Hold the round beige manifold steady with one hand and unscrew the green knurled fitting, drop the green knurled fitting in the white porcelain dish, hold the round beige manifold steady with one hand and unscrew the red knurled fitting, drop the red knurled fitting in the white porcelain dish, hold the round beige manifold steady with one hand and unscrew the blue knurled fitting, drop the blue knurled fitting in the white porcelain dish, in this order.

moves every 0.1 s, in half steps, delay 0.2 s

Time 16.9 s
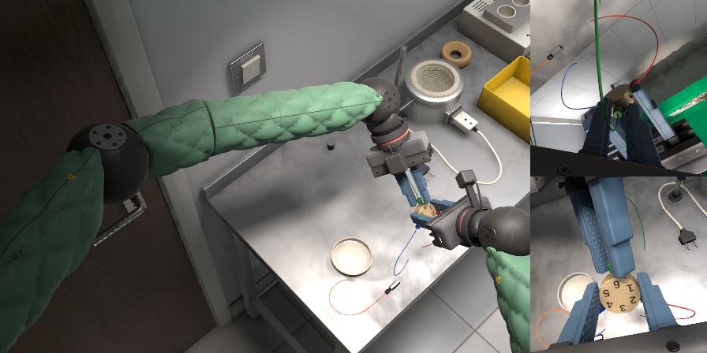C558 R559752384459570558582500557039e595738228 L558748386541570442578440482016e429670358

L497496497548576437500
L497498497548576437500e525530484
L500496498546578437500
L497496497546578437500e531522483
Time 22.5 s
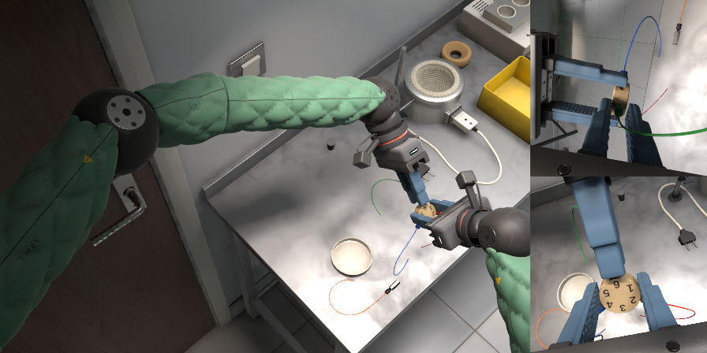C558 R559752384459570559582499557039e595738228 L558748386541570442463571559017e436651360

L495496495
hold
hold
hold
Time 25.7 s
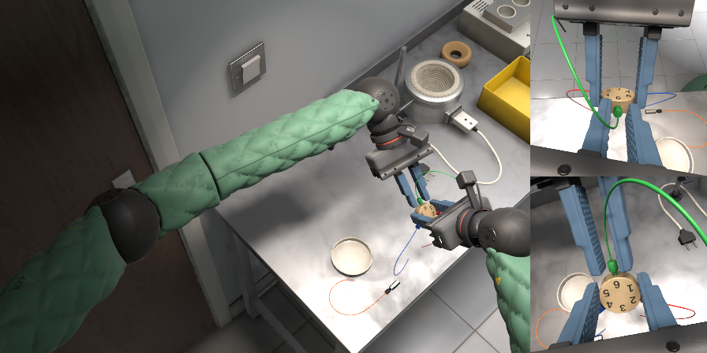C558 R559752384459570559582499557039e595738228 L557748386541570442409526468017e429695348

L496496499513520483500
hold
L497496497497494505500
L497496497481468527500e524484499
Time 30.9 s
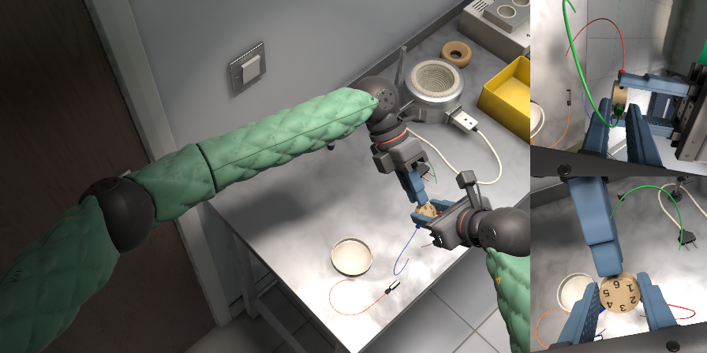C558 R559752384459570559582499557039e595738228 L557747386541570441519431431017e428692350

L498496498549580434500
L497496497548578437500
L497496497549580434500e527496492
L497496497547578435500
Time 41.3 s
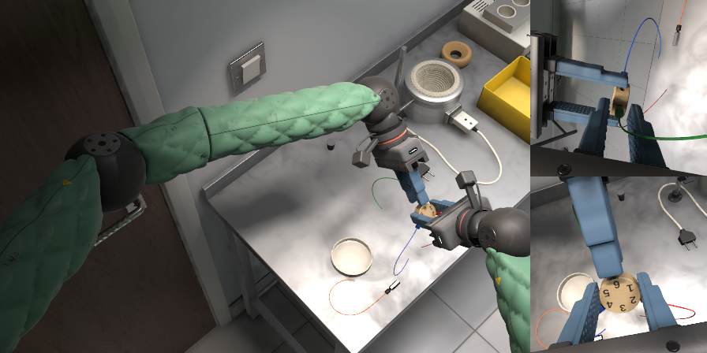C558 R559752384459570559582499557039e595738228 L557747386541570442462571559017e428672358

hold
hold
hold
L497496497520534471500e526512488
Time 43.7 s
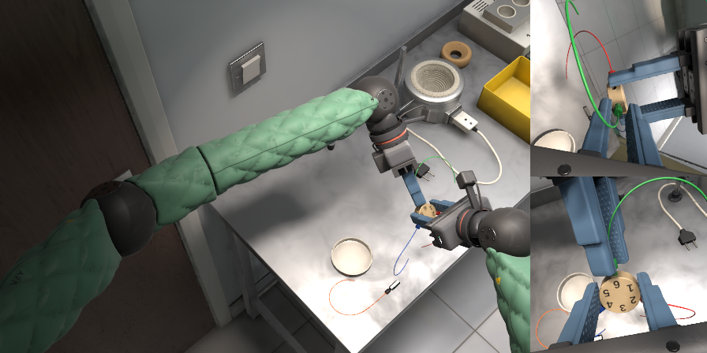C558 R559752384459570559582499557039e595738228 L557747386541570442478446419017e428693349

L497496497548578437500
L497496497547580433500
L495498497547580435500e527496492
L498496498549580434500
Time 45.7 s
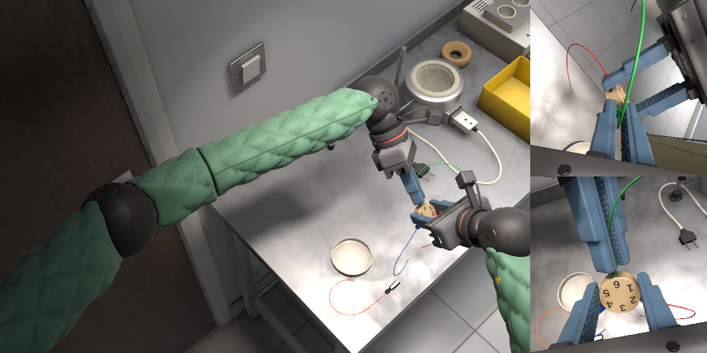C558 R559752384459570559582500557039e595738228 L557747387541570442490440420008e428693349

L497496495452422563500e527484500
L497496495451420566500e525474503
L497494495451420566500
L497496495452424563500e529480500
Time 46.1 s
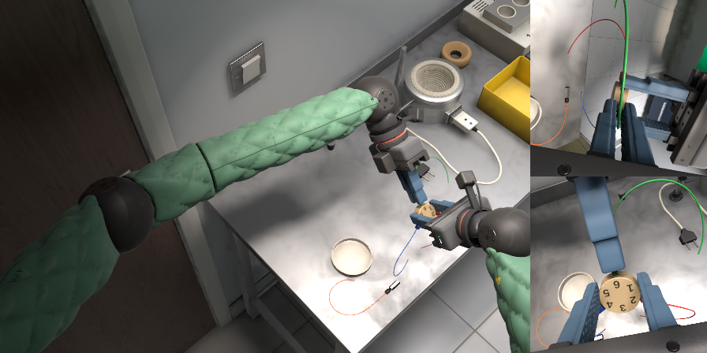C558 R559752384459570558582500558039e595738228 L557747387542570442559431458008e427690351

L497496495450422564500
L497494497452422563500
L497494495453422565500e528484498
L497496495451422566500
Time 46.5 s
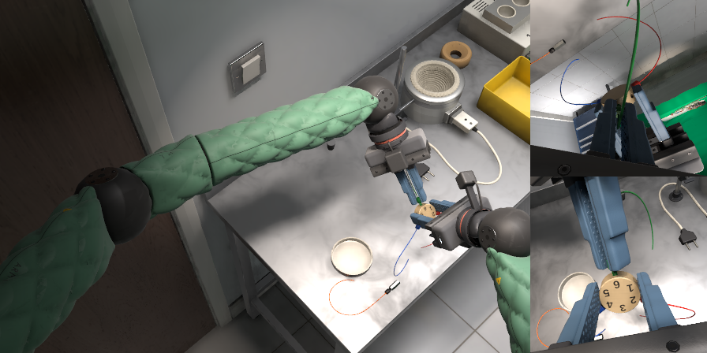C558 R559752384459570559582500557039e595738228 L557747387541570442591464522008e427687352

L497496495450420564500
L497496497452422563500e526484498
L497494497453420565500
L497494497453420565500
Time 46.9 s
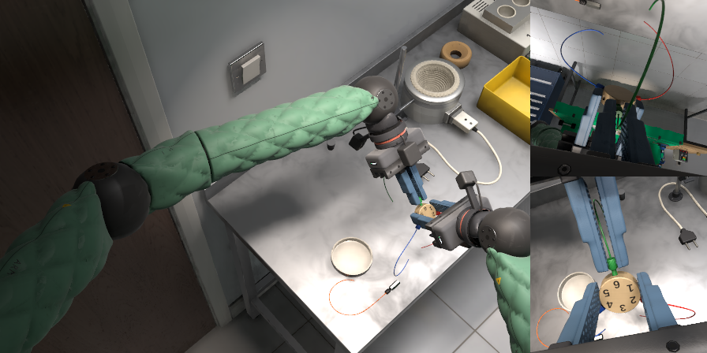C558 R559752384459570559582500557039e595738228 L557747387541570442566521572008e426684354

L497494495449418568500e529474500
L497494495449418568500e535450509
L499494496451418568514e539440510
L499496496464440551509e537454502
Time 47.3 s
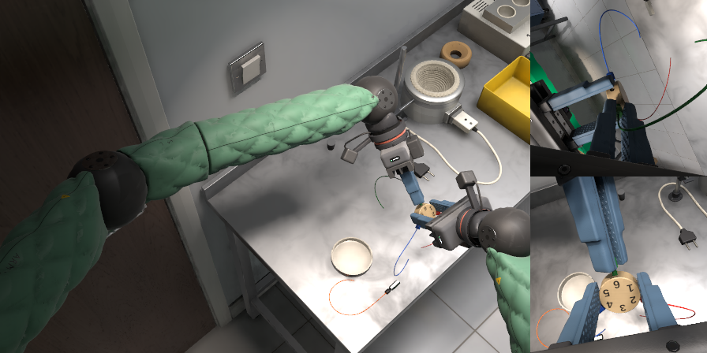C558 R559752384459570559582500557039e595738228 L557747387541570442497565576008e427677357

L497496497481470527500
L496496499495492507500
hold
L495496497513522483500
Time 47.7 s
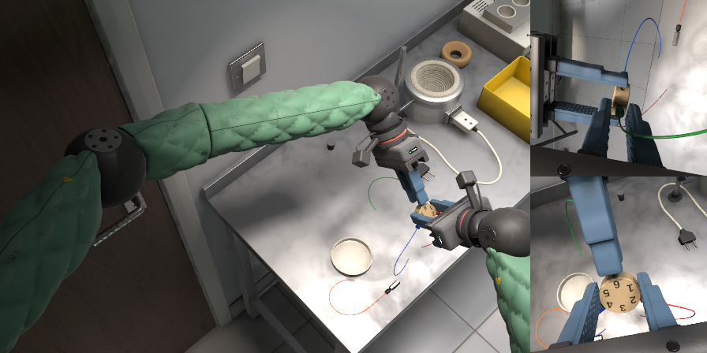C558 R559752384459570559582499557039e595738228 L557747387541570442462571559017e428670358

L497496497532554456500e527522484
L497498497546576437500
L497496497550584430500
L497496497549582432500e523572466
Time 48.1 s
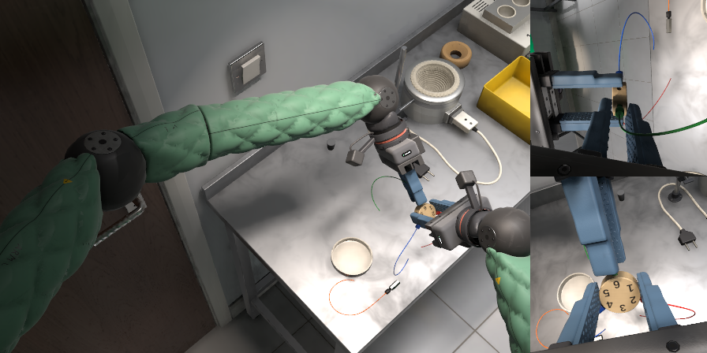C558 R559752384459570559582499557039e595738228 L557747387541570442502563578017e427673358

L497496497549580434500e528590457
L495502497547578435500
L497498497547578435500
L497496497547580435500
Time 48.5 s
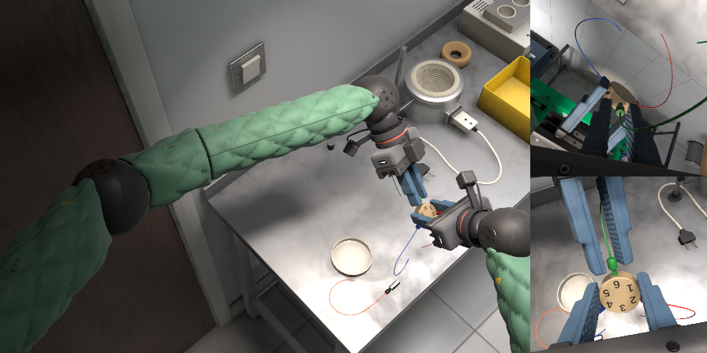C558 R559752384459570559582499557039e595738228 L557747386541570442569518570017e427687353

L497496497547580435500
L498496498548578437500
L498496498547578435500e530502489
L499496496547580435500
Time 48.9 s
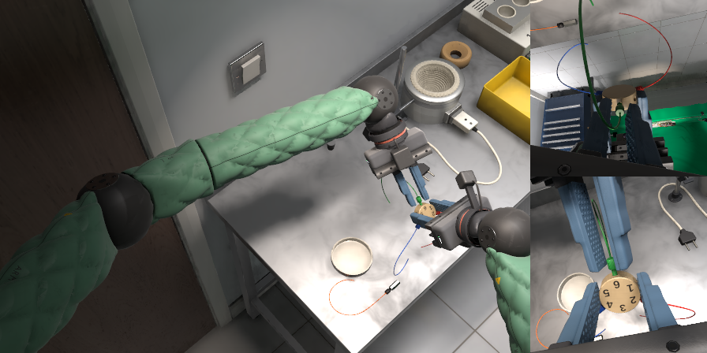C558 R559752384459570559582499557039e595738228 L557747387541570442591462518017e427690351

L497496497549580434500
L497496497547578435500
L498496498547578435500e529498492
L499496496547580435500
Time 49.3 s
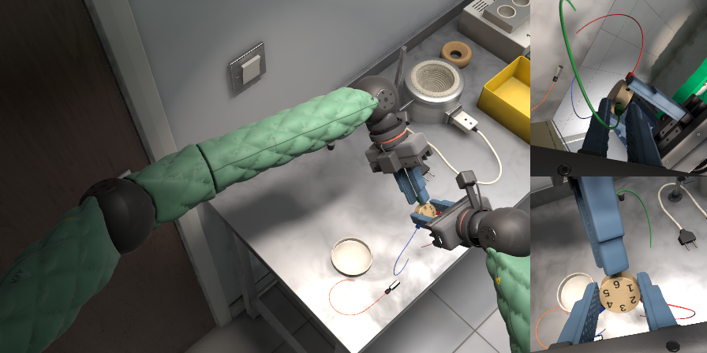C558 R559752384459570559582499557039e595738228 L557747387541570442555430455017e427692350

L498496498550580436500
L497496497548578437500
L497496497549580434500
L497496497547578435500e527496492
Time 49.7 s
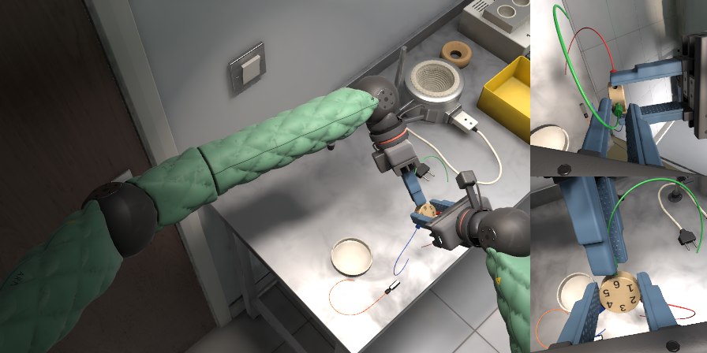C558 R559752384459570559582499557039e595738228 L557747387541570442485442420017e428693349

L496496499547578435500
L496496499547580435500
L497498497547580435500
L499496496549580434500e527494494
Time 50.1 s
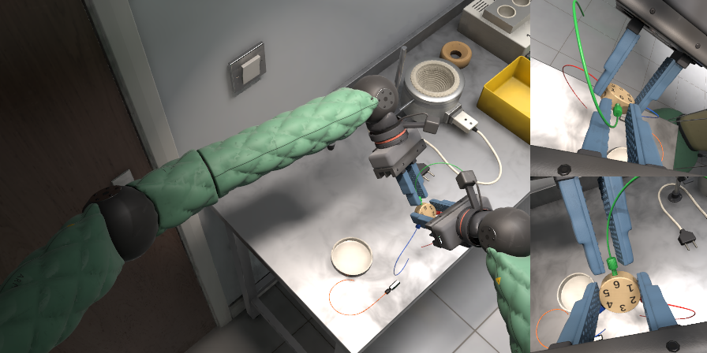C558 R559752384459570559582499557039e595738228 L557747387541570442425490435017e429695348

L498496498548576437500
L496494499549580434500
L495496497549580434500
L497496497541568442484
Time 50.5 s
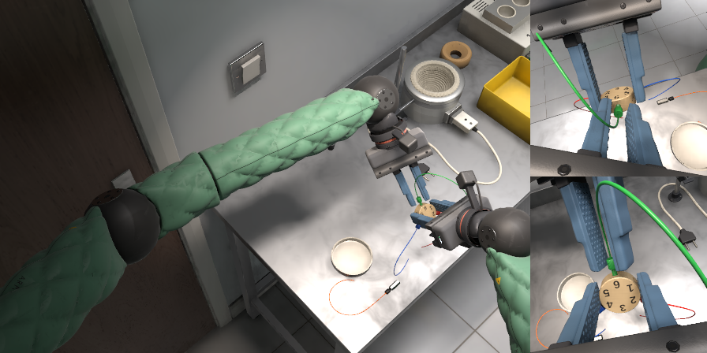C558 R559752384459570559582499557039e595738228 L557747387541570442411545492017e429696347

L497496497525542466500e526490497
hold
L498496498502502498500
hold
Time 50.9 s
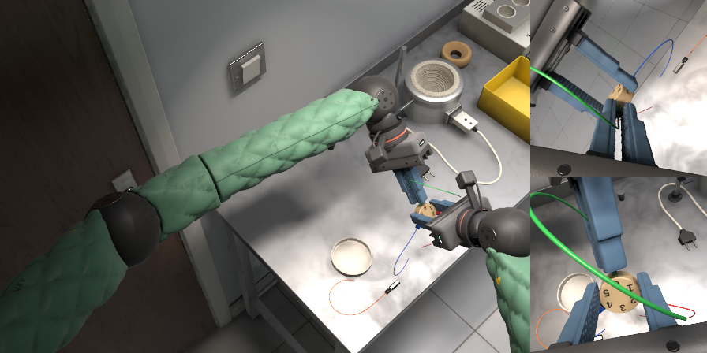C558 R559752384459570559582499557039e595738228 L557747386541571442429564529007e429696347

hold
L497496497481468527500
L497496497462436551500
L497496497454422563500e524486499
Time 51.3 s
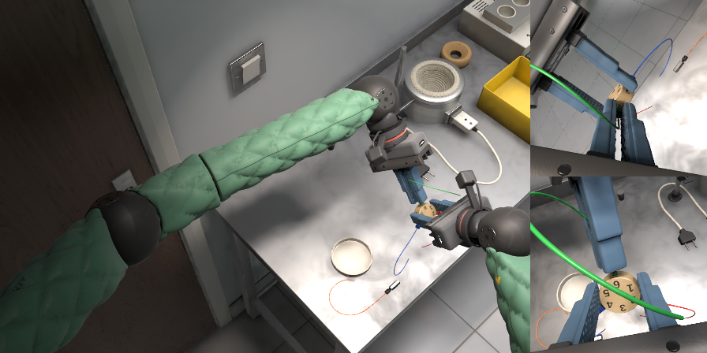C558 R559752384460570559582499557039e595738228 L557747387541570442423561520007e429696347

L498496498453420565500
L498496498452420563500
L497496497453420565500e522486499
L495496497453420565500
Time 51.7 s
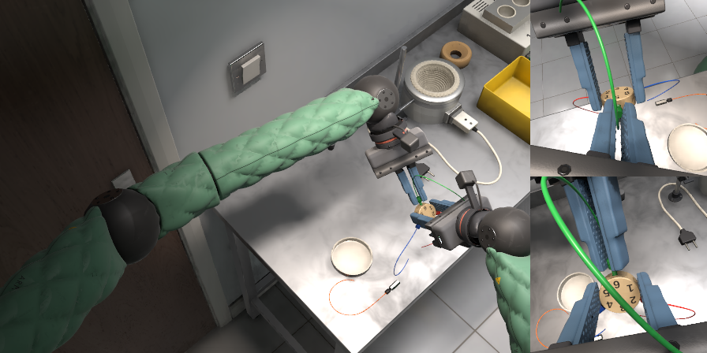C558 R559752384459570559582499557039e595738228 L557747387541570442411516457007e429695347

L495496497453420565500
L495496497451420566500
L497496497453422565500e529482500
L497496497453422565500
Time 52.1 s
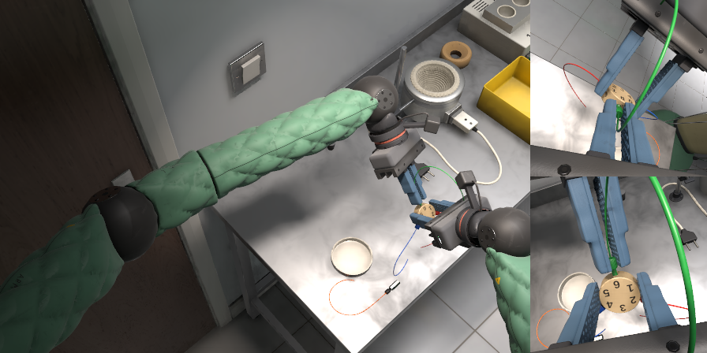C558 R559752384459570559582500558039e595738228 L557747387541570442455461420008e428695348

L497496497451420566500
L495496497450420564500e524486499
L495496495452424563500
L495496495451422566500
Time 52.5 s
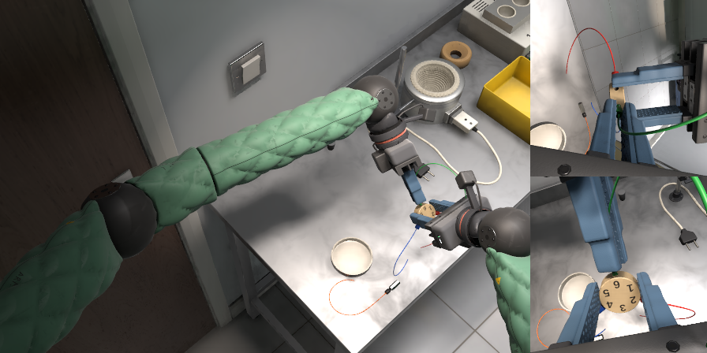C558 R559752384459570559582500558039e595738228 L557747387542570442526430434008e428693349

L497496495453422565500
L497494497453422565500e527482500
L497494495452424563500e526472507
L497494495450422564500
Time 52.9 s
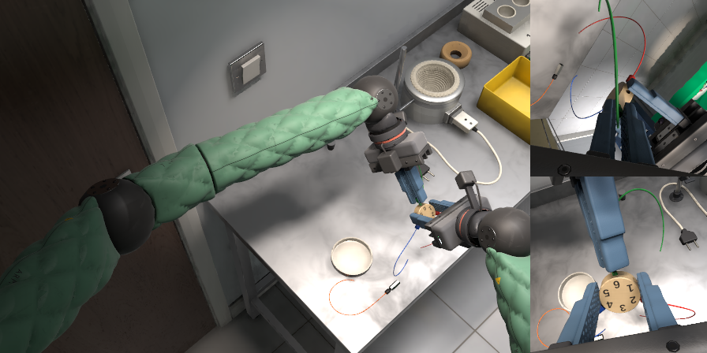C558 R559752384459570559582500558039e595738228 L557747387541571442582443489008e427691350

L497494495452422563500
L497494497451420566500e528482498
L497494495451420566500
L497494495453422565500
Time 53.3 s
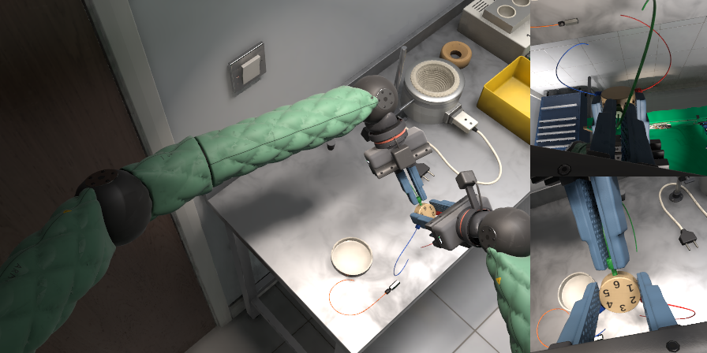C558 R559752384459570559582500557039e595738228 L557747387541570442586492551008e427687352

L497496495453422565500e528484498
L497494497451420566500
L498494498453420565500e529472502
L497492497453422565500e529448510
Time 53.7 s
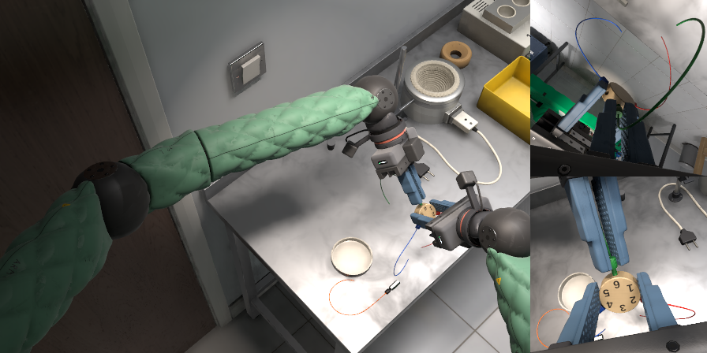C558 R559752384459570559582500557039e595738228 L557747387541570442535546581008e426684354

L496490499451418568500e532428518
L494490501460434553500e533446509
L494492501479466527500e530478498
hold
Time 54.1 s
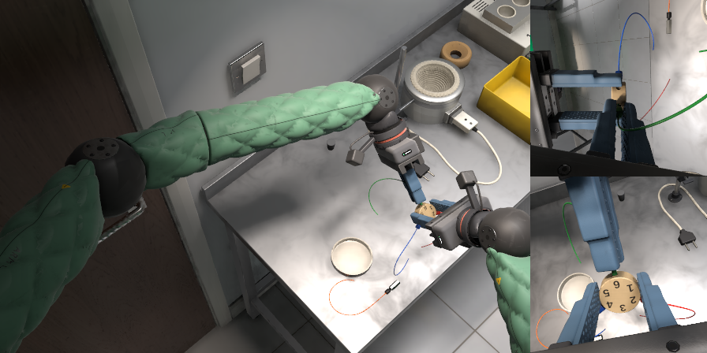C558 R559752384459570559582499557039e595738228 L557746387541570442467571562008e427672358

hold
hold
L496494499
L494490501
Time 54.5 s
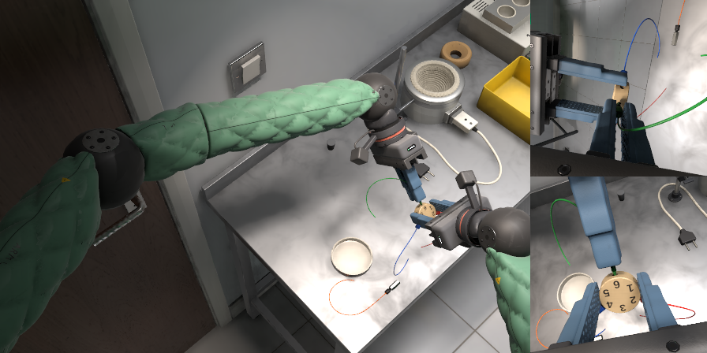C558 R559752384459570559582499557039e595738228 L556746387541570442463571559008e427671358

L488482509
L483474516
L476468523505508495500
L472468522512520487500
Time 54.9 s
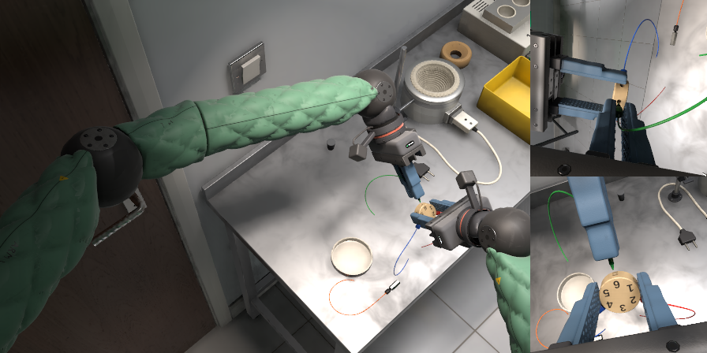C558 R559752384459570559582499557039e595738228 L555743390541570442463571559008e426670359

L469478517522540477500
L470490511532556467500
L472504502538572459500e529508490
L472512496539580455500e533510491
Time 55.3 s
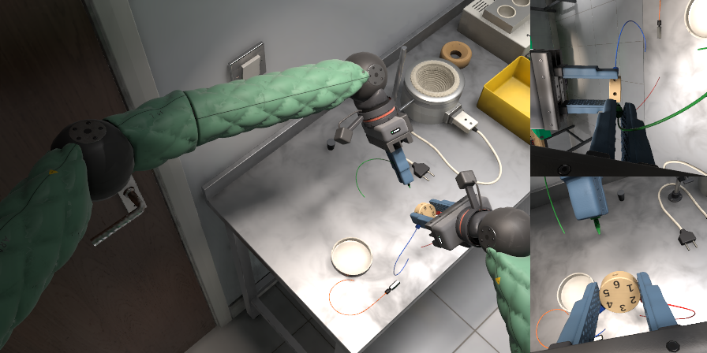C558 R559752384459570559582499557039e595738228 L549740394537572442492565575008e423669360

L474516493537586453500e534512487
L472518494537588455500e532516487
L474518493536590456500e534516485
L474518493531592454500e535514484
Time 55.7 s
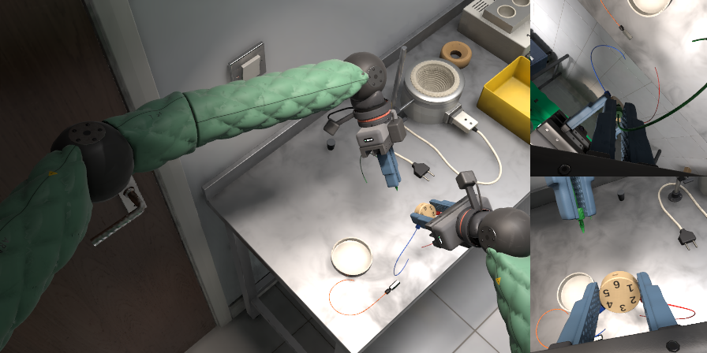C558 R559752384459570559582499557039e595738228 L544743394527577442556536574008e424670360

L474520491528592457500e538514486
L476520493526592458500e534510485
L476520491526596458500e534508489
L476520493522596459500e534510487
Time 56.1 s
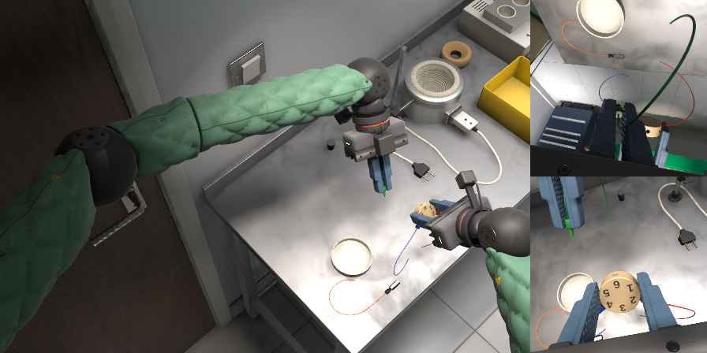C558 R559752384459570559582499557039e595738228 L539748393515582445597499525008e425671359

L476522493520598461500e534512487
L476524493518600461500e532512487
L476522493515598464500e532508489
L476522495513598466500e530508489
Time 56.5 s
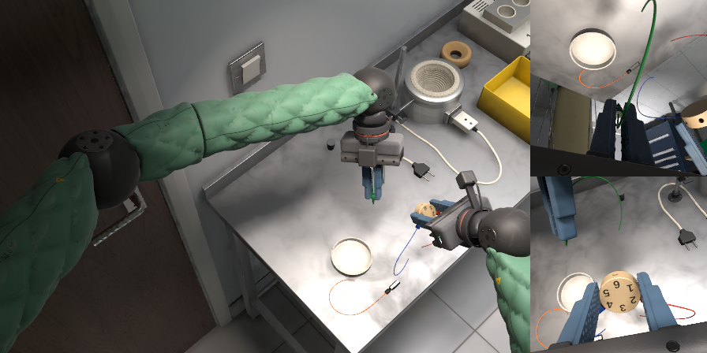C558 R559752384459570559582499557039e595738228 L535754392503587451585472455008e425672359

L478526492512602469500e528506488
L480526492510600471500e524506489
L480526492508602472500e523508491
L480528492507600474500e514508491
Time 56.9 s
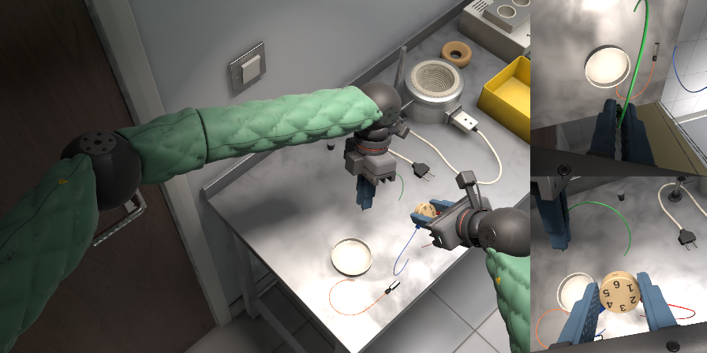C558 R559752384459570559582499557039e595738228 L531759391491591460526464411008e426672358

L482526492505592476500e513508493
L484522493506582480500e509508494
L489514496503558487500e515508493
L493508495502536491500
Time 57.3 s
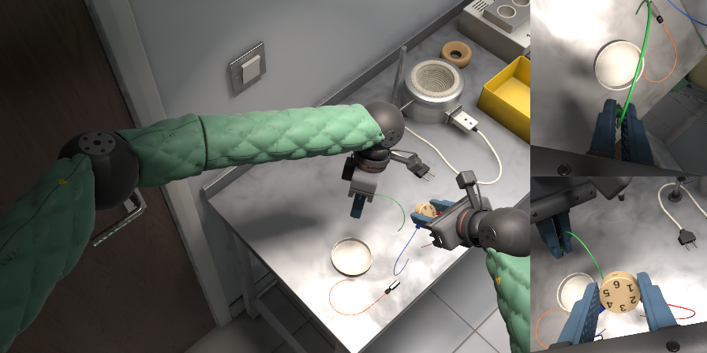C558 R559752384459570559582499557039e595738228 L528765390484595472460468414008e424673359

L495502497501516496500
hold
hold
L497496497500500500500
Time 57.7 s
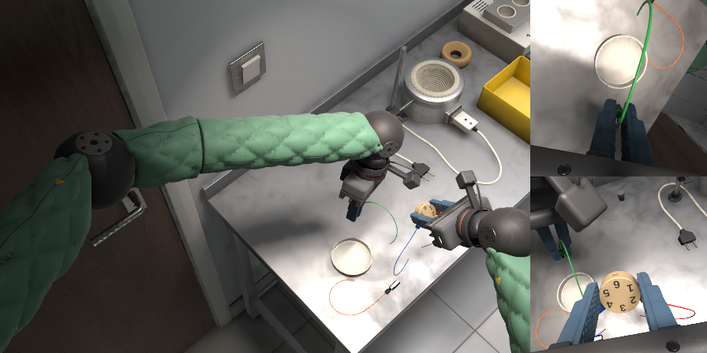C558 R559752384459570559582499557039e595738228 L527767390483596476445471422008e423673359

L499498496
L499504494503502497500
L498512490507502496500
L497526484511500494500
L495540475512500491500
L493556467512500491500e494532491
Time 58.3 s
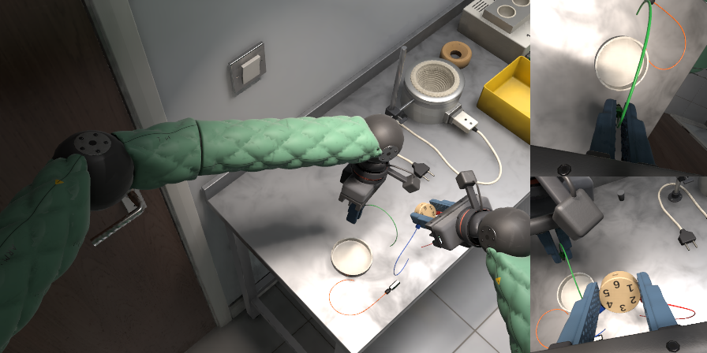C558 R559752384459570559582499557039e595738228 L527769389485597479444474422008e421674359

L492564461510500492500e497536488
L492564465507500494500e505538485
L492554473505500497500
L496540482
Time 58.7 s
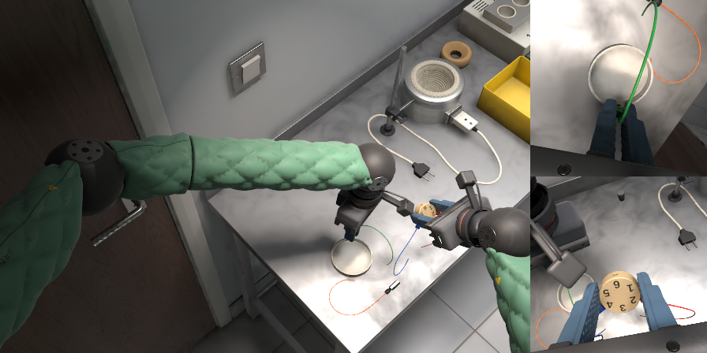C558 R559752384459570559582499557039e595738228 L526781382491599487442484420008e417679358

L498526490
L497514497
L495508497500500500519
hold
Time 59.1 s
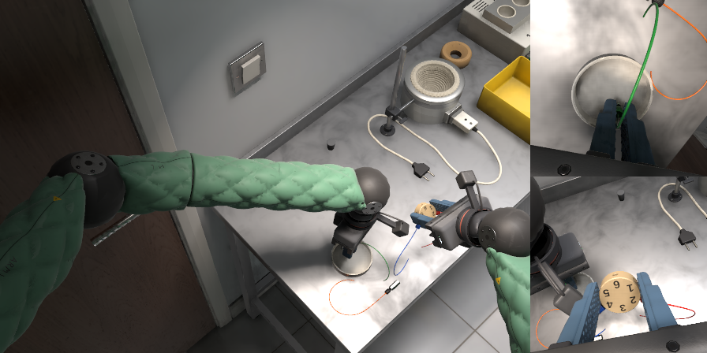C558 R559752384459570559582499557039e595738228 L526790379491599488442486420008e417684357

L498498498
hold
L500496498502500500514
L498490498
